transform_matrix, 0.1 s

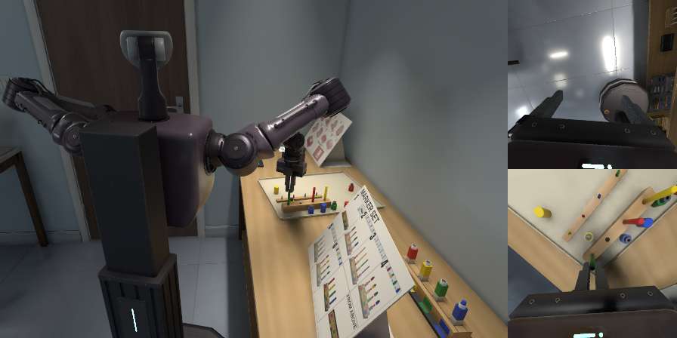R 450 -354 109, 0 0 -100, -32 -95 0, 9. L 405 381 93, 0 0 -100, 0 -100 0, 110. Base. Camera -693 -389 706, 90 15 -41, 17 -98 2
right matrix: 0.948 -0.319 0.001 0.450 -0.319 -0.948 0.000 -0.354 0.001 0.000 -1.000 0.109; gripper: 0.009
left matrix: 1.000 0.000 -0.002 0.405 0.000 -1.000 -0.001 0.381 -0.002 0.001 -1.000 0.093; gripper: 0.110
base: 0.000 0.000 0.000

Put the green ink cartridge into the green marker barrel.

right matrix: 0.948 -0.319 0.002 0.450 -0.319 -0.948 0.001 -0.354 0.001 -0.002 -1.000 0.119; gripper: 0.000
left matrix: 1.000 0.000 -0.002 0.405 0.000 -1.000 0.000 0.381 -0.002 0.000 -1.000 0.093
